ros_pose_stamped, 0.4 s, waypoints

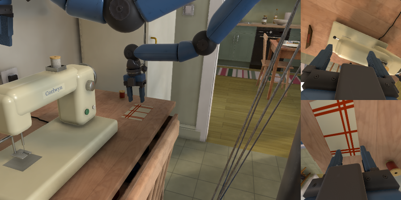R 571 -217 43, -10 1 -99, 99 -1 -10, 50. L 718 345 370, 17 3 -98, 20 -98 0, 94. Camera 165 770 470, 30 -88 -37, -94 -33 3
right_pose: {position: {x: 0.5706, y: -0.2175, z: 0.0427}, orientation: {x: -0.709, y: -0.703, z: 0.034, w: 0.038}}
right_gripper: {position: 0.0499}
left_pose: {position: {x: 0.7181, y: 0.3450, z: 0.3701}, orientation: {x: -0.991, y: -0.099, z: -0.089, w: 0.008}}
left_gripper: {position: 0.0940}

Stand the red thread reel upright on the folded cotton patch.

right_pose: {position: {x: 0.5923, y: -0.2255, z: 0.0695}, orientation: {x: -0.754, y: -0.655, z: 0.017, w: 0.035}}
left_pose: {position: {x: 0.7183, y: 0.3450, z: 0.3701}, orientation: {x: -0.991, y: -0.099, z: -0.089, w: 0.008}}
